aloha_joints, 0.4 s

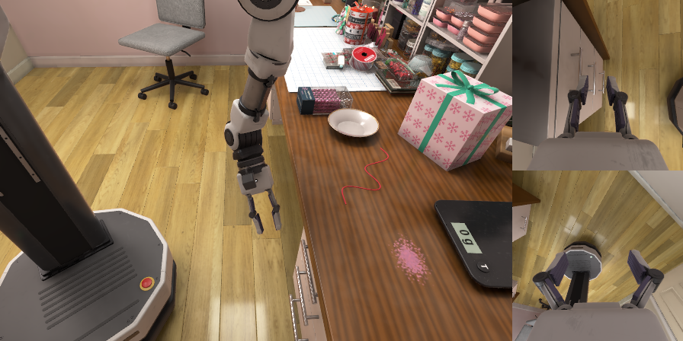R joints 119 0 68 0 -50 0, 679 -247 940, 0 0 -100, 0 -100 0, 96. L joints 83 40 100 -46 56 -40, 441 437 643, 65 -16 -74, -56 -77 -32, 31. Torso joints 670. Camera 727 167 1197, -56 45 -69, 62 78 1
[1.449, 0.690, 1.751, -0.802, 0.972, -0.705, 0.33, 2.071, 0.000, 1.187, -0.001, -0.881, 0.001, 1.00, 0.670]

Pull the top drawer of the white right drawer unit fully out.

[1.132, 0.563, 1.424, -0.677, 1.269, -0.712, 0.33, 2.070, 0.000, 1.186, -0.001, -0.882, 0.001, 1.00, 0.670]
